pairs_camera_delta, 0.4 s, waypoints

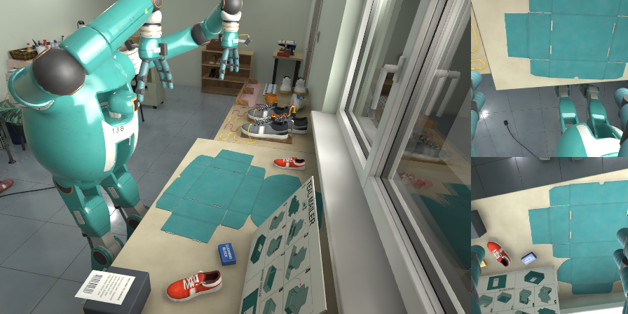R -237 -197 846, -6 87 49, 31 -45 84, 126, tips 0 -75 146, 12 74 147, -12 74 147. L -28 -331 1116, -6 87 49, -31 45 -84, 126, tips 0 75 145, 12 -74 147, -12 -74 147. Base. Camera 1476, 6 -87 -49

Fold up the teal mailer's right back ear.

R: position x=+0 y=+1 z=-1 rotation rx=+0.2 ry=+0.1 rz=+0.2 | L: position x=+0 y=+0 z=-1 rotation rx=+0.0 ry=+0.0 rz=+0.0 | base forward=+9 left=+52 turn_left=+0.1
